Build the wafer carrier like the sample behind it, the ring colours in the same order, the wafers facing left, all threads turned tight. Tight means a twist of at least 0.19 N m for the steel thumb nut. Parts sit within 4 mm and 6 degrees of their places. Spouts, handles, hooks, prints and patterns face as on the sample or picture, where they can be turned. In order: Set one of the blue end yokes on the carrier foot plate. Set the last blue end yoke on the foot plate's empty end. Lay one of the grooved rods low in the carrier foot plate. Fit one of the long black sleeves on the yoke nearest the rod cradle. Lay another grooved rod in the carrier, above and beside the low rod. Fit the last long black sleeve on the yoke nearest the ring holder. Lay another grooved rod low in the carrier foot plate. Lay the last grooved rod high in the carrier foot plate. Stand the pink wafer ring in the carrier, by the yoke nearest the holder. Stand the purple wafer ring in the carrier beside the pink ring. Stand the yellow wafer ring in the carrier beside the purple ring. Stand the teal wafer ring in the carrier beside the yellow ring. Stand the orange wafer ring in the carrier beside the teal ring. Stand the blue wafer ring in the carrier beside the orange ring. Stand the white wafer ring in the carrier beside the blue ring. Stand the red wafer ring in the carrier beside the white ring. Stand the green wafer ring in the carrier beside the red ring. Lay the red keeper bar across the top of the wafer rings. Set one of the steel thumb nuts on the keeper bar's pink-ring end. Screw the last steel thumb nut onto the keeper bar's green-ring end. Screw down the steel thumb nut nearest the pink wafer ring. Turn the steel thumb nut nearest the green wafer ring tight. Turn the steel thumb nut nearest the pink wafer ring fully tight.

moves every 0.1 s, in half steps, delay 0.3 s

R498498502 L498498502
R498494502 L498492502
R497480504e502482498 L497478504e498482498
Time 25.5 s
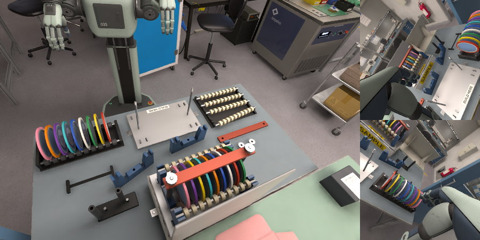C551 R401598423500600501511501401081t513490603i518589604m503590605r489590602e348547492 L491582437500600499490501600081t513510603i518411604m503411605r489410602e510551521

R499464504e500464498 L497464504e500464498
R499456504e501456496 L497456504e502456498
R497462504e501462496 L499462504e503460496
R498474502e501474496 L500474502e501474496
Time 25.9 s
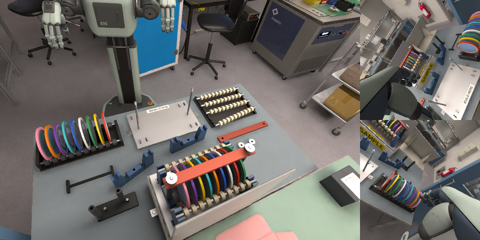C551 R401594423500600501511501401081t513490603i518589604m503590605r489590602e348543492 L491578437500600499490501600081t513510603i518411604m503411605r489410602e509547521

hold
L498498502
hold
hold
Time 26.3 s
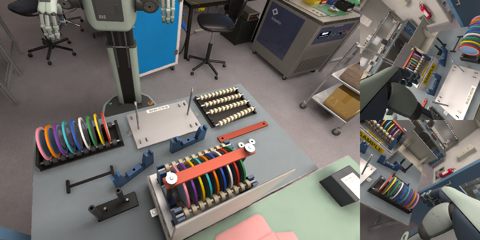C551 R401589423500600501511501401081t513490603i518589604m503590605r489590602e348537492 L491573437500600499490501600081t513510603i518411604m503411605r489410602e510542521

hold
B501500501
B506501504
B514503508
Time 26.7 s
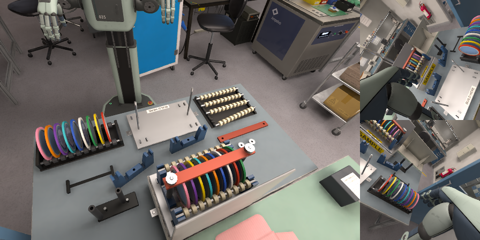C551 R401589423500600501511501401081t513490603i518589604m503590605r489590602e348537492 L491573437500600499490501600081t513510603i518411604m503411605r489410602e510542521

B522504512
B530505516
B536507520
B542509523
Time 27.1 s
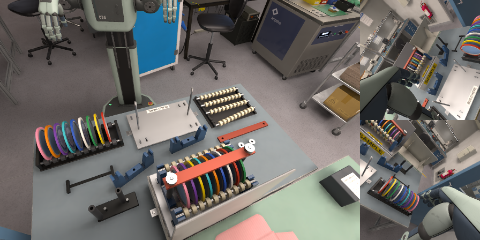C551 R405588419500600500513500401081t513490603i518589604m503590605r489590602e351538485 L495572435500600499488501599081t513510603i518411604m503411605r489410602e512542518

B546509526
B550510528
B553511530
B555511531
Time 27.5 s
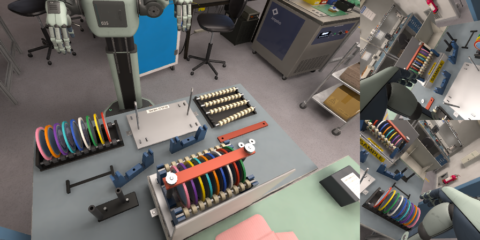C551 R420589400500600501519501402081t513490603i518589604m503590605r489590602e361538465 L508573423500600499482501598081t513510603i518411604m503411605r489410602e519542508

B555511531
B555511531
B553511530
B550510528
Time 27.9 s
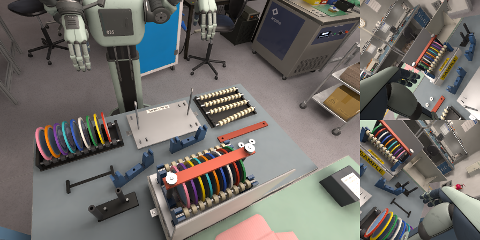C551 R441589379500600501528501404081t513490603i518589604m503590605r489590602e377537438 L527573409500600499473501596081t513510603i518411604m503411605r489410602e530542495

B545509526
B540508523
B535507520
B529505516
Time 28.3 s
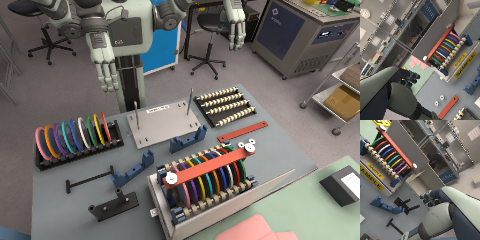C551 R463589361500600501536501407081t513490603i518589604m503590605r489590602e393537415 L546573399500600500465500594081t513510603i518411604m503411605r489410602e541542485

B522504512
B514503508
hold
hold
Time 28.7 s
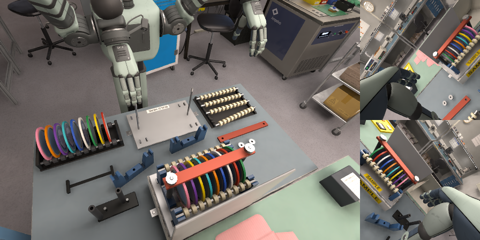C551 R477589352500600501541501409081t513490603i518589604m503590605r489590602e404537401 L558573393500600500460500592081t513510603i518411604m503411605r489410602e549542479

hold
hold
hold
hold
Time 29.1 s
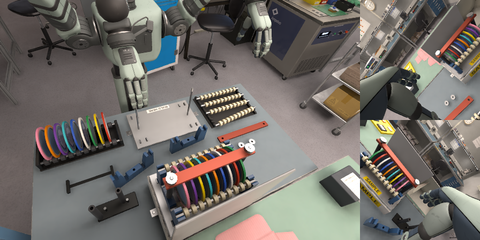C551 R477588352500600500541500409081t513490603i518589604m503590605r489590602e405537400 L558572394500600499460501591081t513510603i518411604m503411605r489410602e549542479

hold
hold
hold
hold
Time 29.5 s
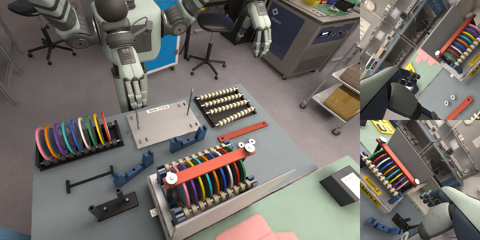C551 R478589350500600501541501409081t513490603i518589604m503590605r489590602e406537400 L559573392500600500460500591081t513510603i518411604m503411605r489410602e549542478

hold
Rr500499500
Ri501500500m501500500r500485501
Ri502500500r501459492
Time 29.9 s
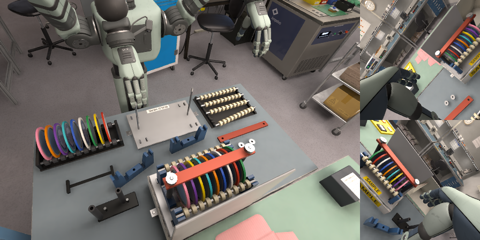C551 R478589351500600501541501409081t513490603i518589604m503590605r489590602e405537400 L558572393500600499460501591081t513510603i518411604m503411605r489410602e549542478

Rm502500500r502448467
Rr502464457
Rr502485467
hold
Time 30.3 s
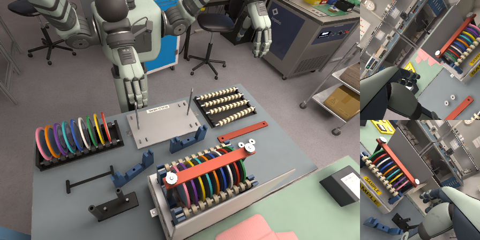C551 R478589351500600501541501409081t513490603i519589604m504590605r490548592e406537400 L559573393500600499460501591081t513510603i518411604m503411605r489410602e549542478

Rr500499494
R498502500t500501500i500496501m500499500r500501496 L498502502
R495520495500496498500t500504501i500493501m500495500 L505520507
R489544490503494494500t500508501i500490501m500492500 L512542514
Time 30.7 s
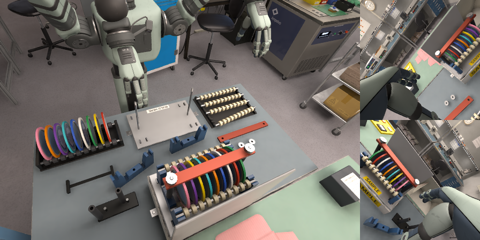C551 R478589351500600501541501409081t513489603i520589604m505590605r492533559e406537400 L559573393500600499460501591081t513510603i518411604m503411605r489410602e549542478

R485570481505490491500t500510501i500490500m500490500r500500499 L521568521
R482590475506488489500t500511500i500490500m500489500 L526588526
R480604471506486489500t500511500i500489500m500489500 L530600531
R481610469506484487500t500511500i500489500m500489500 L531604533
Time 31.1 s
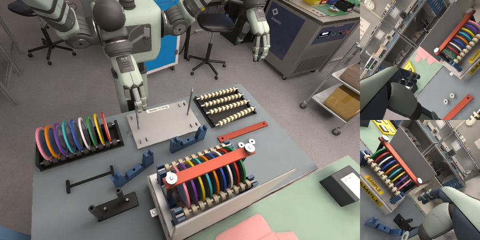C551 R476597349503600503545501411070t513497605i520578606m505582605r492534556e401541395 L561581395500600499460501591081t513510603i518411604m503411605r489410602e555546482

R481610469506484487500t500506500i500496500m500489500 L531604533
R480610471506484487500t500505500i500496500m500495500e465578450 L532604531
R481610469508484487500t500504500m500496500e471580455 L532604531
R481610469508486489500t500504500e478580460 L531604533
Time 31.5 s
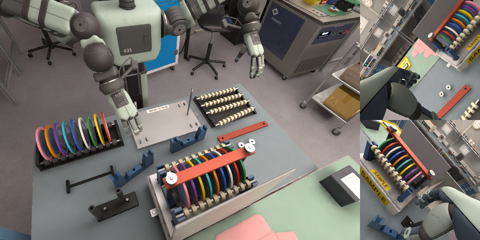C551 R473623341512599509556501417044t513510605i520566606m505566605r492534555e392554384 L570606402500600499460501591081t513510603i518411604m503411605r489410602e565559490

R482604471508486489500t500502500i500498500 L533604533
R486596476507488491500t501513498i500493499m500493498r500500499 L534604532
R489576482505492493500t500502500i501500500m500499500r499500500 L532602531
R491554491503494496500i500502500m500501500 L530596531
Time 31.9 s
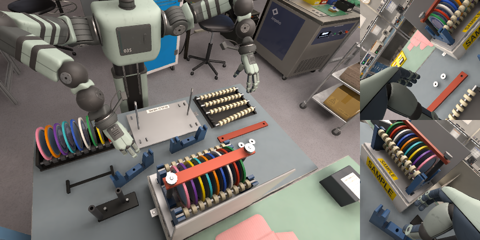C551 R470644335518597516564501423038t513513605i520564606m505564605r492534555e386571375 L576626408500600499459501591081t513510603i518411604m503411605r489410602e572576497

R494528497r500500501 L526582528
L519564521
L510536514
Rt500499500 L501512506
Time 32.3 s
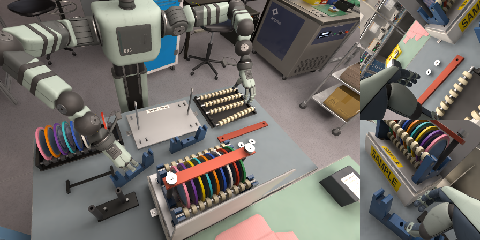C551 R469656332520596520568501427034t513516604i520563605m505563605r491534555e387578372 L583647414500600500459501591081t513510603i518411604m503411605r489410602e574591504

hold
R498498500500500498500
hold
hold
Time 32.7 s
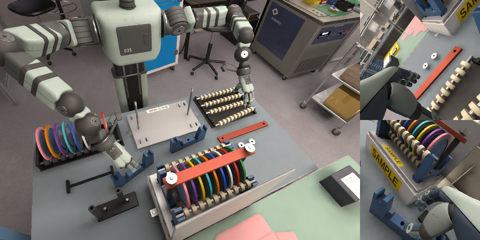C551 R469656332520596519568501426036t513515604i520564605m505563605r492534556e387578372 L584652415500600499459501591081t513510603i518411604m503411605r489410602e574595505

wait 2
R495500503 L498496502
R495498503 L498496502500502500500
hold
L497496504
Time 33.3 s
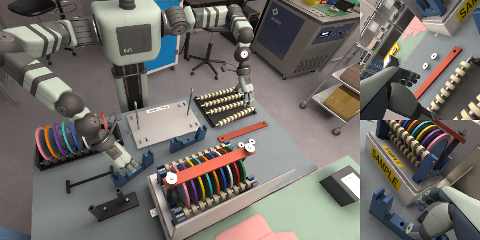C551 R469656332521596520568500427036t513515604i520564605m505563605r492534556e386579372 L584652415500600500459501591081t513510603i518411604m503411605r489410602e574595505

hold
L498498502
R498506500
R500522500
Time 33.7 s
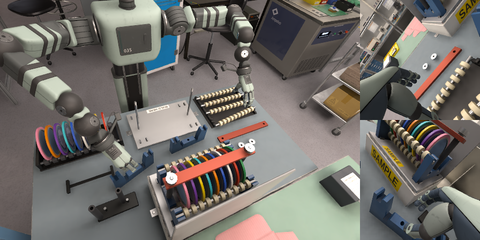C551 R469656332521596520568500426036t513515604i520564605m505563605r492534556e386579372 L584651415500600500460501592081t513510603i518411604m503411605r489410602e574595506

R500540498
R502552498
R502558498
R500556500
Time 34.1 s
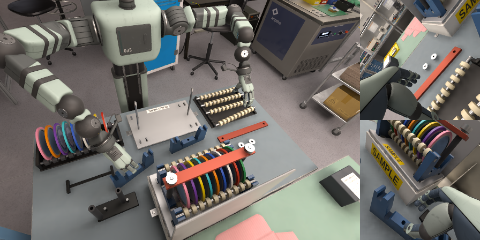C551 R469661332521596520568500426036t513515604i520564605m505563605r492534556e387581371 L584651415500600500460501592081t513510603i518411604m503411605r489410602e574595506

R498544502
R497532504
R498518502
R498506502
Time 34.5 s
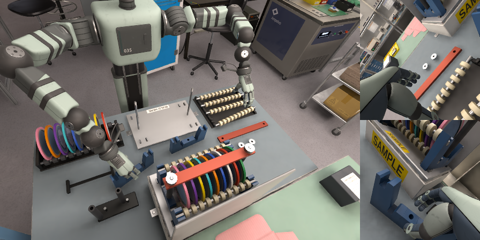C551 R470673332521596520568500427036t513515604i520564605m505563605r492534556e390587369 L584651415500600500460500592081t513510603i518411604m503411605r489410602e574595506

R498500502
hold
hold
R498500502t500503500i500497500m500497500
R498502502t500505500i500495500m500495500
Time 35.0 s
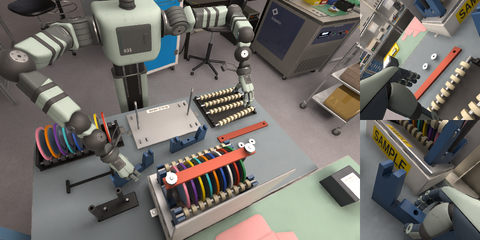C551 R470675332521596519568500426036t513515604i520564605m505563605r492534556e391589369 L584651415500600500460501592081t513510603i518411604m503411605r489410602e574595506

Rt500505500i500495500
Rt500505500i500495500m500496500
Rt500504500i500495500m500496500
R498500502500500500500t500504500i500495500m500496500
Rt500504500i500495500m500496500
Rt500502500i500499500m500495500
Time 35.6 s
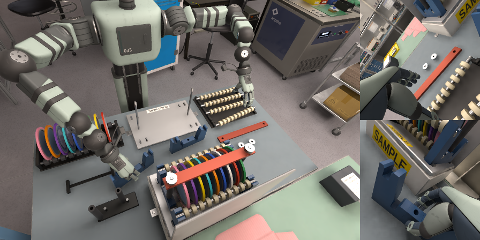C551 R470675332521596519568500426024t513521605i520557605m505558605r492534556e391589369 L584651415500600500460501592081t513510603i518411604m503411605r489410602e574595506

Rt500505499i500497499m500498499
R498500502t501516495i499492497m500494497r500500498
Rt502525490i498487495m499489495
Rt503527489i498486495m499488495r500500497
R498496502i498485495m499487495
R498480502t503526489r500500498
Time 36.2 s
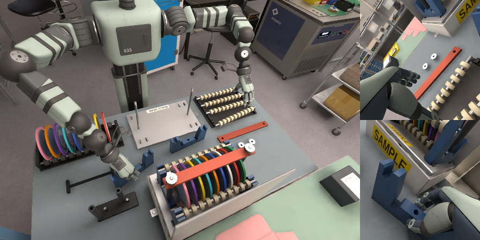C551 R470675332521596519568500426017t513524604i520554605m506554605r492534555e391589369 L584651415500600500460501592081t513510603i518411604m503411605r489410602e574595506

R498462502r500500498e489488504
R500436502500496498500r500500498
R499416508500492498500
R501406520498482498500r500500498
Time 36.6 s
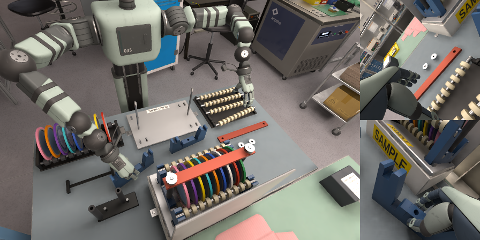C551 R469674332520596520568501426016t512525604i520553605m505553605r492534552e390587369 L584651415500600500460500592081t513510603i518411604m503411605r489410602e574595506

R501404533498470500500
R501400549500456500500
R501396561500448500500m500487494r500501498
R501398569500444500500
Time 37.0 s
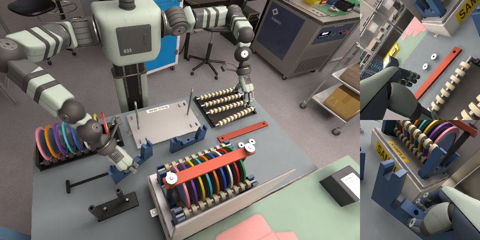C551 R469655336518596522577500436016t512525604i520553605m505554605r492534549e386578373 L584651415500600500460501592081t513510603i518411604m503411605r489410602e574595506

R503400573500442500500 L497498504
R502406579500442500500
R499414587502442500500r500501499
R497434595502442500500e506472515
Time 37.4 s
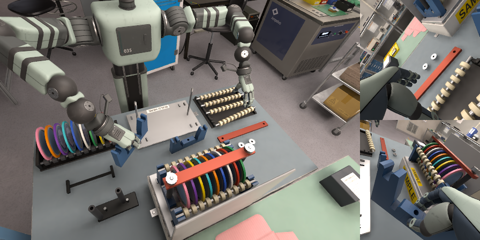C551 R469637348510596526594500466016t512525604i520553605m506554605r492535548e383567378 L584651415500600500460500592081t513510603i518411604m503411605r489410602e574595506

R497454601500442500500
R495480600500446500500
R494498592502452500500
R494512568502466500500
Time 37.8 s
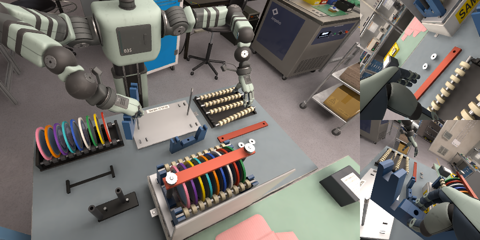C551 R469622367498596528600500508016t512525604i520553605m506554605r492536547e384560382 L584651415500600500460501592081t513510603i518411604m503411605r489410602e574595506

R496516542500478500500
R497510520
Rt505527489
R498496502502500498500
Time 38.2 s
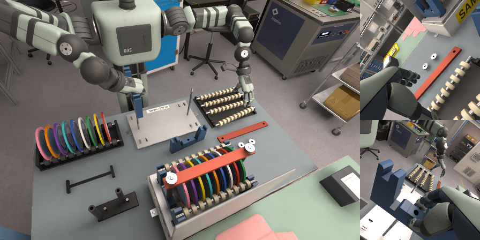C551 R467623383489596526592500538016t512525604i520553605m506554605r492536547e385558383 L584651415500600500460501592081t513510603i518411604m503411605r489410602e574595506

hold
hold
R498494502498502500500
R498496502
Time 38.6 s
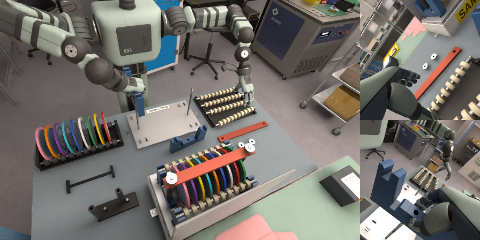C551 R467624385489596526591500541016t513525604i520553605m506553605r492536547e386559382 L584651415500600500460500592081t513510603i518411604m503411605r489410602e574595506

R496498501498502498500
R495502503
R497504504498502498500
R498504502
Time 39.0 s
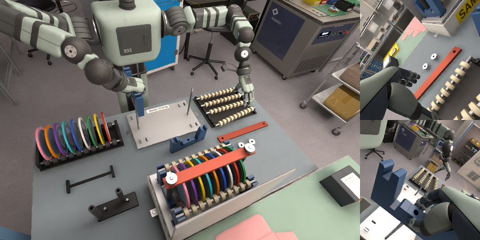C551 R467624385489596525592500540016t513525604i520553605m506553605r492536547e385559382 L584651415500600500460501592081t513510603i518411604m503411605r489410602e574595506

R498504502
R498506502
R498506502
R498504502
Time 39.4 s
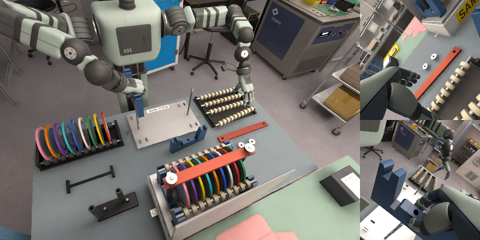C551 R467626385491596525592499539016t513525604i520553605m506553605r492536547e384560382 L584651415500600500460501592081t513510603i518411604m503411605r489410602e574595506

hold
hold
hold
R498496502
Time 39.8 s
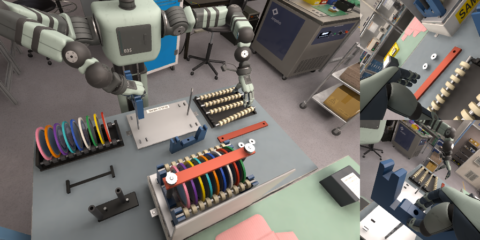C551 R467628385491596525592499539016t513525604i520553605m506553605r492536547e385560382 L584651415500600500460500592081t513510603i518411604m503411605r489410602e574595506

R497500504
R497504504500498500500
R495508503
R498520502
R498532502m498487493
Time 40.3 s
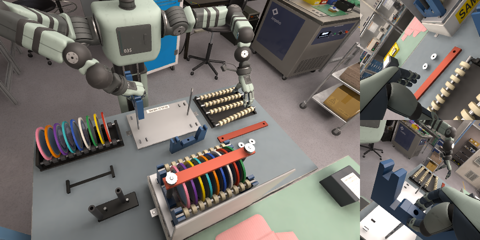C551 R467630385490596525592499539016t513525604i520553605m506553605r492536547e385560381 L584651415500600500460501592081t513510603i518411604m503411605r489410602e574595506

R498548502
R498558502
R498566502e516536476
R498568502
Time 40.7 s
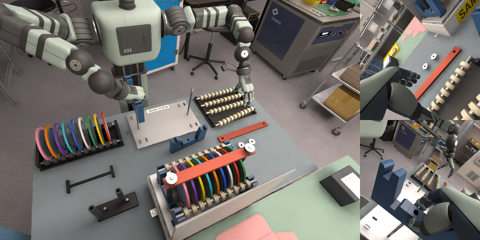C551 R467637385490596525592499539016t513525604i520553605m504553605r492536547e387563379 L584651415500600500460501592081t513510603i518411604m503411605r489410602e574595506

R496568501
R496566501
R498564502
R498562502
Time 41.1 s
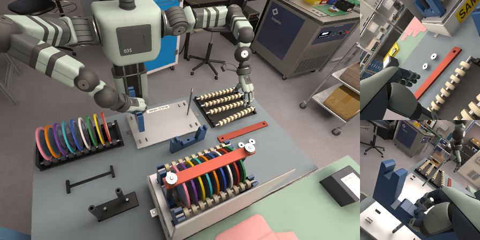C551 R467653385491596525592499539016t513525604i520553605m504553605r492536547e390571374 L584651415500600500460500592081t513510603i518411604m503411605r489410602e574595506

R498552502
R498538502
R498524502
R498512502
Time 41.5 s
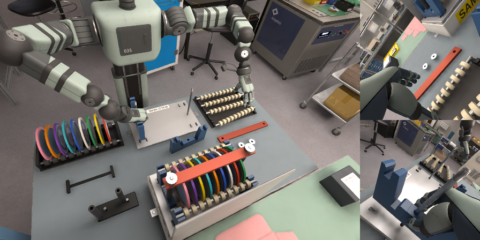C551 R467667385491596525592499539016t513525604i520553605m504553605r492536547e395578371 L584651415500600500460501592081t513510603i518411604m503411605r489410602e574595506

R496506501
R496506501
hold
hold
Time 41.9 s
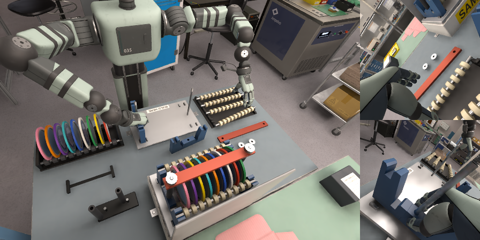C551 R467671385491596525592499539016t513525604i520553605m504553605r492536547e396580370 L584651416500600499460501592081t513510603i518411604m503411605r489410602e574595506

hold
hold
R498492502
hold
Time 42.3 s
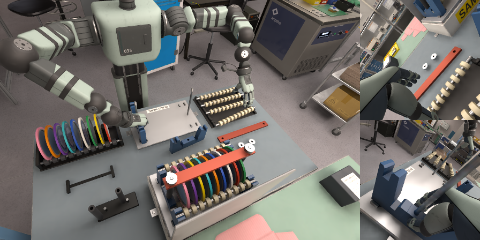C551 R467671385491596525592499539016t513525604i520553605m504553605r492536547e396580370 L584651415500600500460500592081t513510603i518411604m503411605r489410602e574595506

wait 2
R498498502t502514496i499493498m501493498
R498500502t501500500i500499500m500499500
Rt500499500i500501500m500501500
R498494500
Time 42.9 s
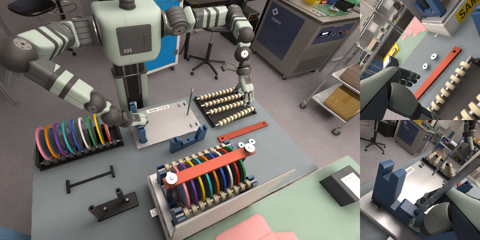C551 R467671385491596525592499539016t513525604i520553605m504553605r492536547e396580370 L584651415500600500460501592081t513510603i518411604m503411605r489410602e574595506

R500480498500504500500t500500499i500501499m500501499
R507462493500508500500i500501500
R522448487500522500500t500496500i500505500m499505500
R539442484500536500500t500493500i500508500m500509500r500499504
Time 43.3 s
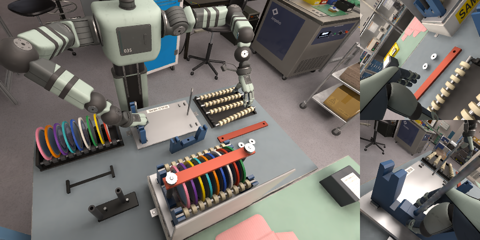C551 R468671385491596525592499539020t512522605i520555606m504555605r492536547e396580370 L584651415500600500460501592081t513510603i518411604m503411605r489410602e574595506

R555440482500550500500i500507500e495486505
R568444480502562500500m501504500r500499504
R576452479502568500500i500502500r500499505
R581462476500568500500
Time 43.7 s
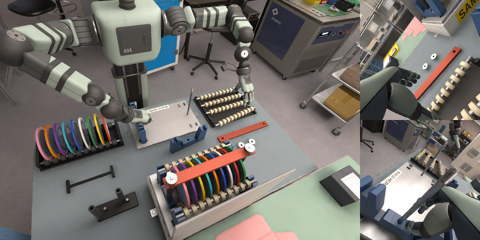C551 R474660382496596526598499520031t512517604i520561605m504561605r492535549e394575372 L584651415500600500460501592081t513510603i518411604m503411605r489410602e574595506

R585478475500568500500r500499503
R589490475500568498500
R589500475500568498500r500500501
R587506473500568498500
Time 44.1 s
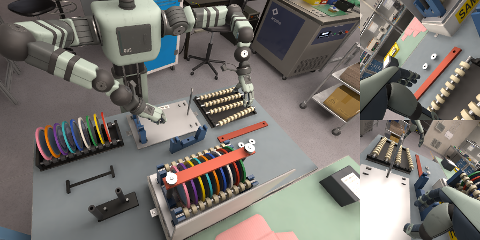C551 R492651377508596526596500472036t512515604i520563605m505564605r492534554e404571372 L584651415500600500460501592081t513510603i518411604m503411605r489410602e574595505

R583514474502564498500e616514520
R572520479502556500500e608526523
R551522486500542500500
R530520492498526498500
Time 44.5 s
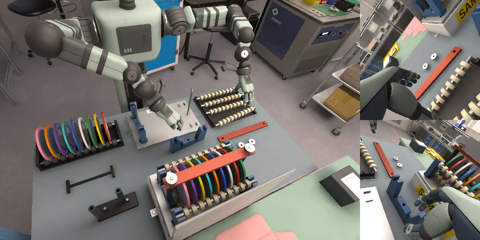C551 R512651372520596520571500430036t512515604i520564605m505564605r492534555e427571376 L584651415500600500460500592081t513510603i518411604m503411605r489410602e574595505

R510512498498512498500
hold
R496500501500500500500
hold
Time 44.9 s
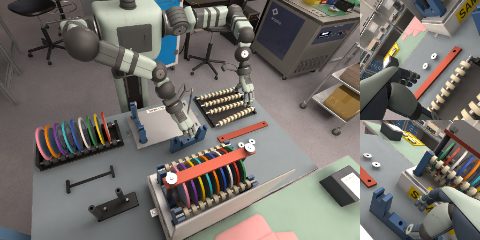C551 R522656369525596514550500413036t512515604i520564605m505564605r492534555e439575379 L585651415500600500460501592081t513510603i518411604m503411605r489410602e574595505

R498502502
R498514500
R498530500
R498548500502500500500
